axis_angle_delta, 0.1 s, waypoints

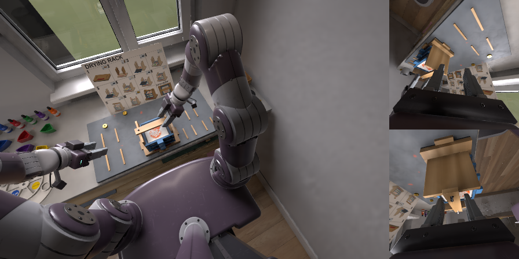R 393 -54 182, 0 62 -78, -100 0 0, 48. L 346 219 228, 37 -43 -82, 76 65 1, 46. Base. Camera 0 -27 781, 42 -20 -88, -43 -90 0

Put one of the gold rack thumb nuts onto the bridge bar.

right position: 0.0 -0.1 0.5; rotation: 0.94 0.16 0.31 0.5
left position: 0.5 0.0 0.0; rotation: -0.34 -0.04 0.94 5.3
